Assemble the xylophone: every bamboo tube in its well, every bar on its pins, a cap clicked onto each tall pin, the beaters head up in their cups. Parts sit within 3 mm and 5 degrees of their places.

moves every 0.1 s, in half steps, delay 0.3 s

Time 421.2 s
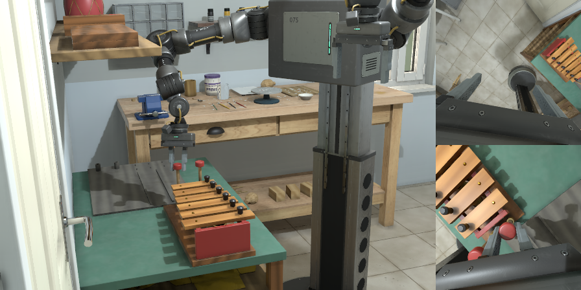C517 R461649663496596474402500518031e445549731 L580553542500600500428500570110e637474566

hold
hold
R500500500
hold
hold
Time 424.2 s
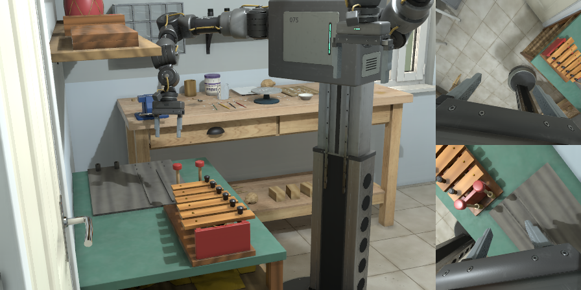C517 R450628697495596473402500518070e452535771 L580553542500600500428500570110e637474566

hold
hold
hold
hold
hold
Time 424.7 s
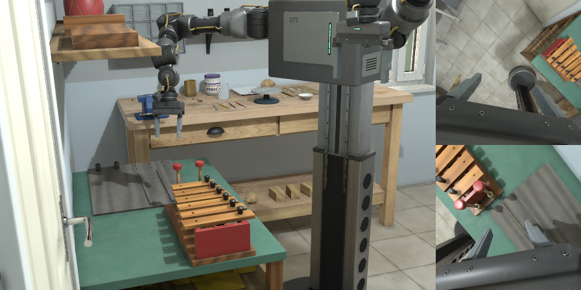C517 R450628697495596473402500518070e452535771 L580553542500600500428500570110e637474566

done
